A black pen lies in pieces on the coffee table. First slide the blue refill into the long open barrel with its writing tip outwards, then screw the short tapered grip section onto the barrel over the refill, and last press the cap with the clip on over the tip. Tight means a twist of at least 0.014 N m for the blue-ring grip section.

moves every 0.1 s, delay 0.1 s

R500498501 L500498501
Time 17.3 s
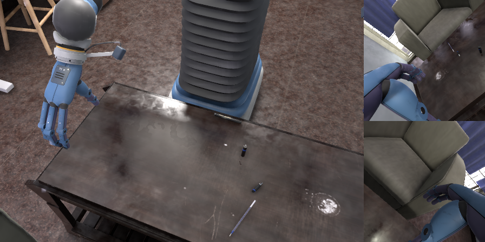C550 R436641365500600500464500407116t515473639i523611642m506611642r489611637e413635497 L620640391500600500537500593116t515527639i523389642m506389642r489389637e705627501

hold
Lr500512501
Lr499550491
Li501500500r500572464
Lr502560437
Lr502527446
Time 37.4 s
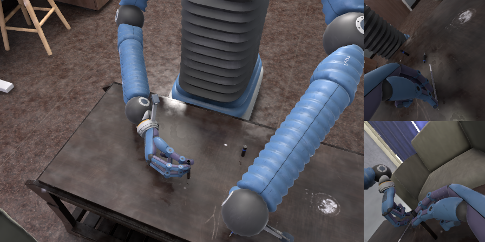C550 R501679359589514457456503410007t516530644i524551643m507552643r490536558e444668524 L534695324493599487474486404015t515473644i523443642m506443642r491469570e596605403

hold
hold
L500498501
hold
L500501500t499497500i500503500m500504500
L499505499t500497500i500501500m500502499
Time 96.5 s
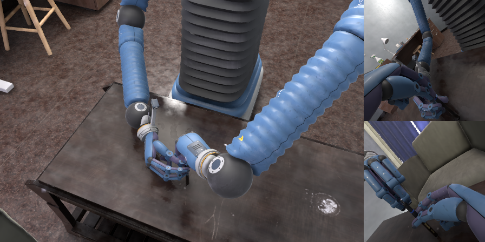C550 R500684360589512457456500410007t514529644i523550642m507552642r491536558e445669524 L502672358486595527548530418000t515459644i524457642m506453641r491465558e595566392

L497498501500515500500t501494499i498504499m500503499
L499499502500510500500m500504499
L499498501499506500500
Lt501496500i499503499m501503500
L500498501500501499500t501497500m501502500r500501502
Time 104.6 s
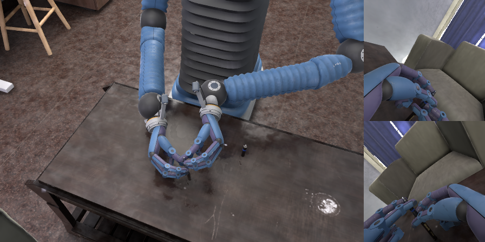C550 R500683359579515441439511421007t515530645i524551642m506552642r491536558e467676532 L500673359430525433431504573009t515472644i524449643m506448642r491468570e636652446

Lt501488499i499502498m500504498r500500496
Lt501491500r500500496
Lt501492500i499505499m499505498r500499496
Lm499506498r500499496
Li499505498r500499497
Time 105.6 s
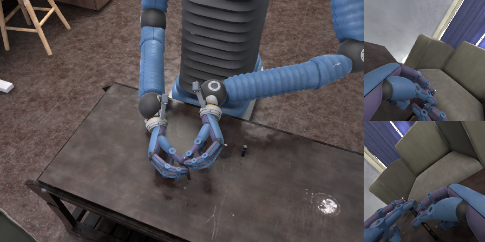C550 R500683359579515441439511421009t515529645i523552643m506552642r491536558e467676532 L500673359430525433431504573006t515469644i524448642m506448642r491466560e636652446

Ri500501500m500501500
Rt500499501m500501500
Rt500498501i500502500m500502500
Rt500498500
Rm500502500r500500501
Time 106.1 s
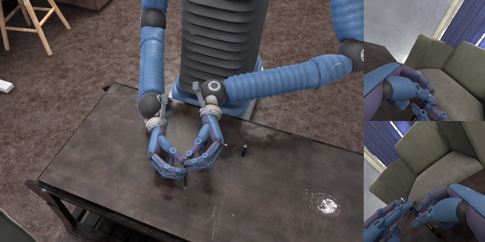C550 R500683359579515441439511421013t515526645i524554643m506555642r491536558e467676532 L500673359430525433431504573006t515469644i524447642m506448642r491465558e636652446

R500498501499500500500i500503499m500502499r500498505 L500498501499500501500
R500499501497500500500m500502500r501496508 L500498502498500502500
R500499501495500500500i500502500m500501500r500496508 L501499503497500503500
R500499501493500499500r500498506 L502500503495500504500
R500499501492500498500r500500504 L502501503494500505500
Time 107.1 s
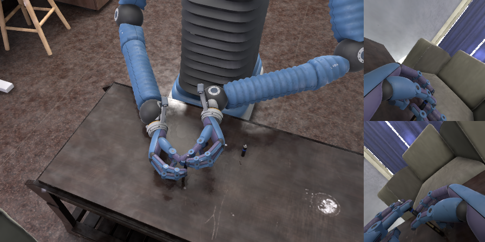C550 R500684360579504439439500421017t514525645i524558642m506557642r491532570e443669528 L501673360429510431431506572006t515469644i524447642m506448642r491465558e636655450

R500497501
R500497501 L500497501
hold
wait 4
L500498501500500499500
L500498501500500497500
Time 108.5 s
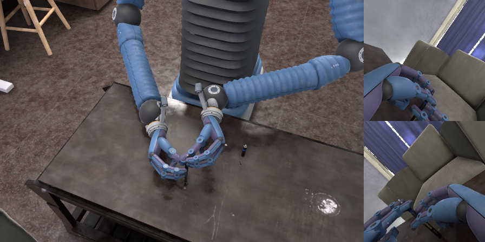C550 R500684360579504439439500421017t514525645i524558642m506557642r491532570e441668527 L501673360430515430431512572006t515469644i524447642m506448642r491465558e636654449

R501497501 L500500501
Lm500506497r500499499
L500499500
hold
hold
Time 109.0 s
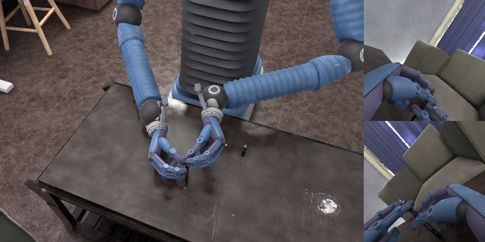C550 R500684360579504439439500421017t514525645i524558642m506557642r491532570e441669527 L501674360430516431432513572006t515469644i524447642m506448642r491464557e637653448

R499499501i500498500m500498500
R498499501t500503499i500494500m500495500
Rm500495500
Rt500504500i500494500m500495500
Rt500499500i500497500m500495500
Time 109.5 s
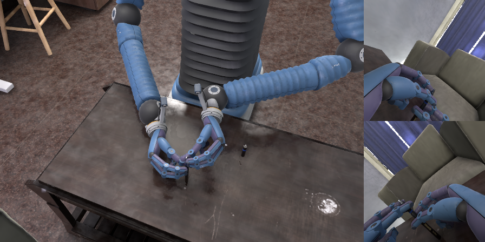C550 R500684360579504439439500421011t515527644i524553643m506553642r491532570e440668527 L501674360430516431432513572006t515469644i524447642m506449642r491464557e637653448

Rt500504500i499498499m500498499
Rt501510500i499496498m500497498r500500497
Rt501517499i498494497m500496496r500500496
Rm500495497
Ri498493497m500494497r500501496 L500498501499502500500
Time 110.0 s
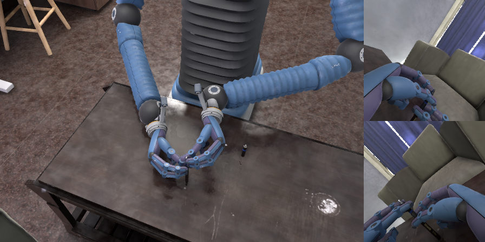C550 R500684360579504439439500421008t514529644i524552643m506552642r491532567e440668527 L501674360430516431432513572006t515469644i524447642m506449642r491464557e637653448

R500498500500499500500 L500498501499504500500
R501497499500496500500m499493497r500501496 L501498500500507500500
R501497499500494500500 L501498499500511500500
R498498499500492500500r500501497 L502498498500516500500
R498500499500490500500r500501497 L503499497500521500500
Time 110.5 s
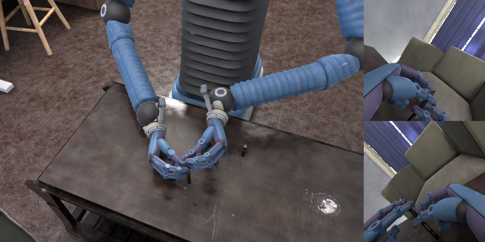C550 R501684360583503444444500417007t514530644i523552643m506552642r491533562e431662522 L501674360422516440441513580006t515469644i524447642m506448642r491464557e641650447

R496499499500489500500 L503498497500523501500
R497499499500489500500r500501498 L503498496500524501500e523475485
R498499499500488501500 L502498496500524501500e518477486
R499499498500488501500r499502498 L502498496500524500500e513482490
R498498498500489500500 L502498496500523500500
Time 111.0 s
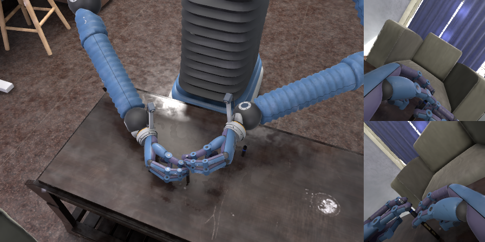C550 R500684359592503461461500408007t514530644i523552643m506552642r491535558e411638502 L501674360404514476478513597006t515469644i524447642m506448642r491464557e654638440

R499498499501490500500 L501498497501520500500e503490492
R499498499501491501500 L500498497501517500500e500480480
R499498499500492500500 L500498497500516500500
R500499499500492500500 L500498497500517500500
R501498499500492500500 L500498497500518500500e487455460
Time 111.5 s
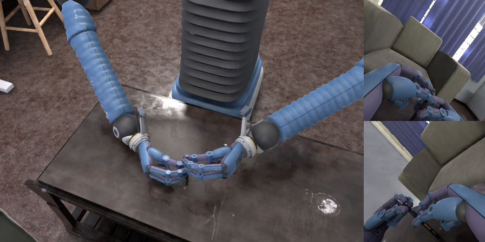C550 R500684359597502476476500403007t514530644i523552643m506552642r490536557e407622489 L502674359401514509511512599006t515469644i524447642m506448642r491464557e656629433

R500498498500491500500 L499498496500520500500t499492500m500506496e480455460
R500498499500489500500 L498498497500522500500e471457460
R500498498500488500500 L498498497500524500500
R500498498500488500500 L498498497500524500500
R501498498500489500500 L497498496500524500500
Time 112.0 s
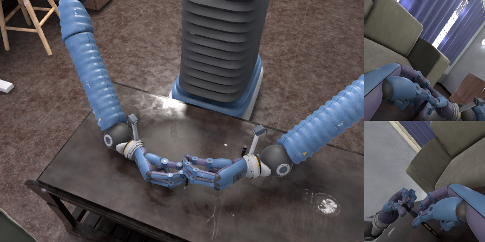C550 R500684359600502494494500400007t514530644i523552643m506552642r490536557e412613478 L502674359411513545546513588006t515469644i524447642m507449641r491464557e646607413

R500498498500489500500 L497498497500524499500
R500498499499490500500 L497498498500522499500
R501498499499491500500 L497498498500518500500
R500498500500494500500 L497498499500513500500
R500498500500496500500 L498498500500508500500
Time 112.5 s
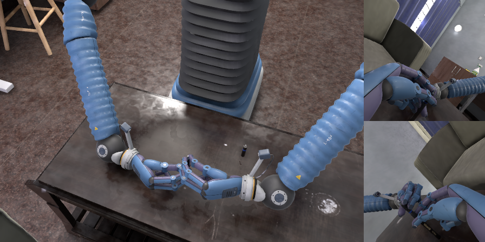C550 R500684359599502512512500401007t514530644i523552643m506552642r490536557e421609469 L502674358434513574575513565006t515469644i524448642m507449641r491464557e625598402

L498498501500504500500
L499498501
hold
hold
Lt500494500i499503499m500503499
Lt500499500i500501500m500501500
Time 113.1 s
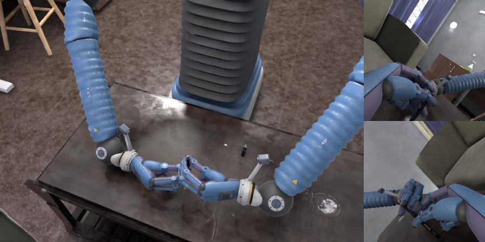C550 R500684359599502515515500401007t514530644i523552643m506552642r490536557e423609467 L502674358438513577578512561006t515469644i524448642m507449641r491464557e619597401

Lt500501500i500499500m500499500
hold
Lt500501500i500499499m500499499
Lt500501500i500499500m500499500
Lt500502500i500498500m500498500
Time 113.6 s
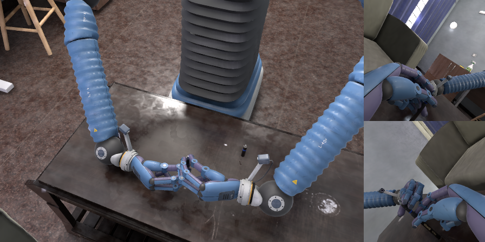C550 R500684359599502514515500401007t514530644i523552643m506552642r490536557e423609467 L502674358438513577578512561010t515471644i524446642m507447641r491464557e619597401

Lt500502500
L500498501500499500500
R500498502500501500500 L500498502501497500500i500499500m500498500r500502505
R500498502500504500500 L501498502501493499500r500504508
R499498502500507500500 L501498503501487499500r500504508
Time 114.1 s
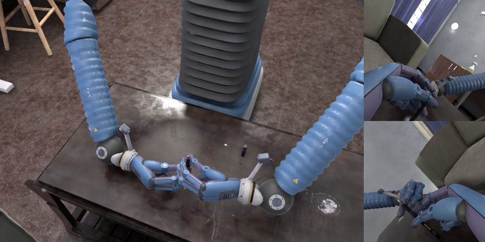C550 R500684359599502513513500401007t514530644i523552643m506552642r490536557e423609467 L502674359436512576576512563014t515473644i524444642m507444641r491466560e621598402

R500498504500509500500 L503498504502481499500r500502506e534506509
R500499505500511500500e486508514 L503499506502476500500e543514516
R500499505500513500500 L503499506502473500500m500499501r500500503
R500498504500514500500 L503498506502471500500e545536533
R500498504500514500500 L503498506502472500500e537539535
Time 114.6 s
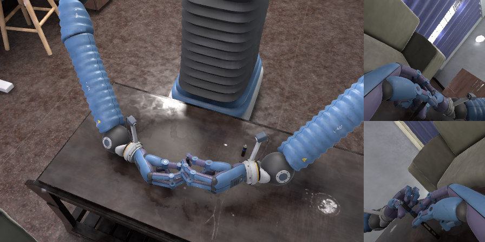C550 R500684359600502494494500400007t514530644i523552643m506552642r490536557e413611475 L502674359412511546547509588015t515473644i524443642m507443642r491469569e641602409

R500499504500512499500 L502499506501475500500r500500501e526539533
R500499503500510499500 L501499506501479501500e516538531
R500499502500509500500 L500499506501480501500e510537530
R500498503500510500500 L500498505501480501500e505537530
R501499504500510499500 L499499506501479501500e500535527
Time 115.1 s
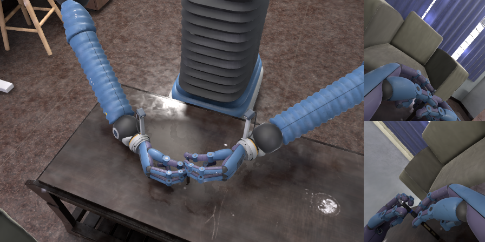C550 R500684359597503475475500403007t514530644i523552643m506552642r490536557e408621487 L502674359401510507508507599015t515473644i524443642m507443642r491469570e655620426

R502499504499511499500 L499499505501478501500e495532524
R502498503499512500500 L498499505501474501500e488529518
R502498504500514500500 L497499506501471501500e481528515
R502498504500514499500 L496499507501470502500e473530514
R502498504500514499500 L496499507501471502500
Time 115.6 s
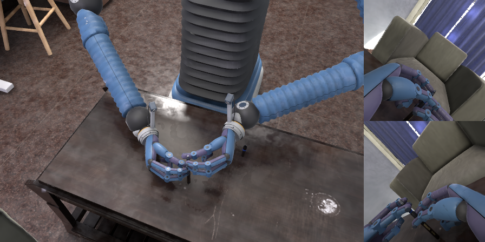C550 R501684360589503455455500411007t514530644i523552643m506552642r490536557e411640504 L502674360407509464464504593015t515473644i524443642m507443642r491469570e653636437

R502498502499512499500 L496499506501475502500
R501499503499510499500 L496499504501480502500
R500499502499507500500 L498498502500486502500
R501499502500505500500 L498499502500491501500
hold
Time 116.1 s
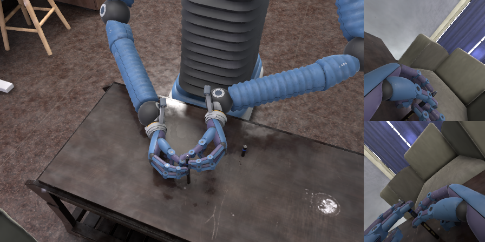C550 R500684360580502440440500420007t514530644i523552643m506552642r490536557e431662522 L502674360425508434434501575015t515474644i524443642m507443642r491469570e640649444

R501499501
hold
hold
L499497501498500498500m499501500
L498497501498500495500t500496500i500504500m499505500e498497494
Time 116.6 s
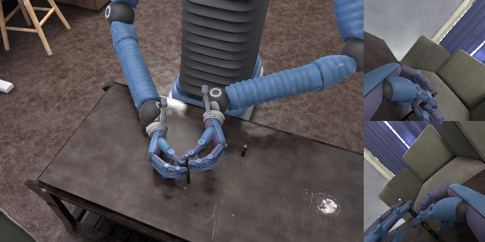C550 R500684360579502439439500421007t514530644i523552643m506552642r490536557e435665525 L502674360427507433432501574016t515474644i524443642m507443642r491469570e638650445

L499497500498500496500t500495500i500505500m500506500
L500497500499500498500i500505500m500505500
Lt500501500i500505500m500506500
Lt500499500i500501500m500502499
Lt501494500i499501499m500502498r500500499
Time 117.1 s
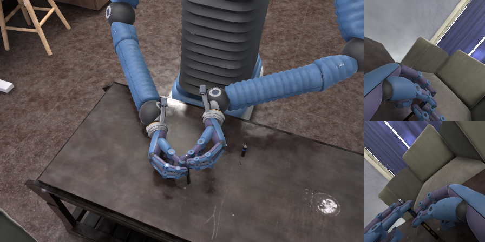C550 R500684360579502439439500421007t515530644i523552643m506552642r490536557e435665525 L502674360427510432432506574008t514472644i524449643m506449643r491469570e638649443

Lt501488500i499502498m500503497r500500496
Li499503498
Rt500507500i500496499m500497499 Li499504498m500505497r500500496
Rt500499500i500499500m500499500 Lt501492499r500499496
Ri500501500m500501500
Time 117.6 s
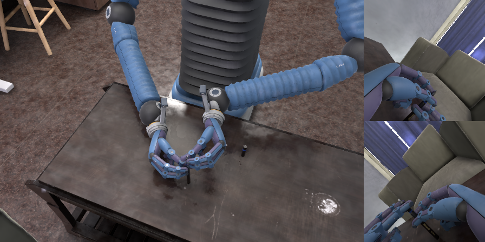C550 R500684360579502439439500421008t514530644i524552643m506552643r490536557e435665525 L502674360427510432433505574006t515469645i524448642m507448642r491469565e638649443

Lm499505498r500499497
Rt500499500i499501499m500501499 Lr500499497
Ri499501499m500501499
Rt500497500i500503500m500503500 Lr500499497
Ri500502500m500502500
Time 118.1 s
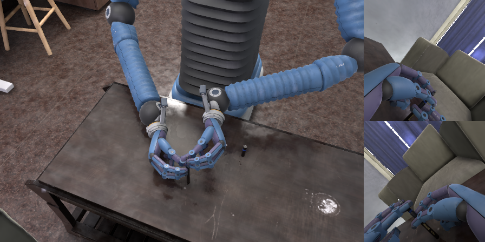C550 R500684360579502439439500421012t515528644i523554642m506554642r490536557e435665525 L502674360427510432433505574006t515470644i523448642m506448642r491467560e638649443

R501497501 L500499501500500501500r500498498
R502496500t500499500e501499497 L502499500501500502500
R503496500500500501500i500501500m500501500r500499503e506501499 L503499499501500503500
R504496499501500501500t500501500r501497507e511504500 L504499499501500504500
R504497500r501496508e511505501 L503499500501500503500
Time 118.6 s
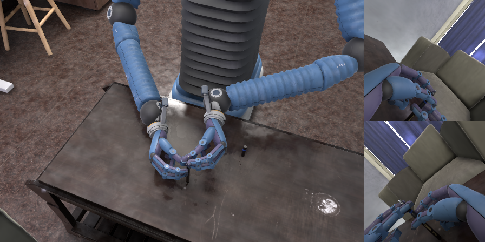C550 R501684359579503439439500421016t515526644i523556642m506556642r490535559e437666525 L502674359427508432432502574006t515470644i524448642m506448642r491465558e639649444

Rr501497508
Rr500499505
hold
hold
Rt500504500i501496500m500497500r500500502
R500498502t500505500i501495500m500495500
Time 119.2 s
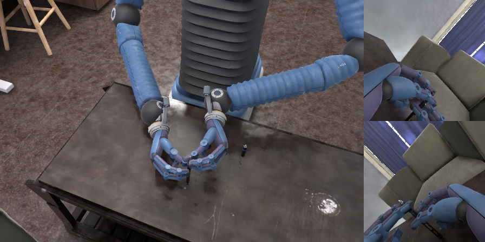C550 R502684359579504439439500421015t515526644i523557642m506557642r491532569e440668526 L503674359427507433432501574006t515470644i524448642m506448642r491465558e639649444

Rt501500500i500495500m500495500
Rt500501500i499499500m500499500
R500498501t500505500i499497498m500498498r500500499 Lt499492500
Rt500512500i499496498m500497498r500500496
Rt501514499i499494497m500496497
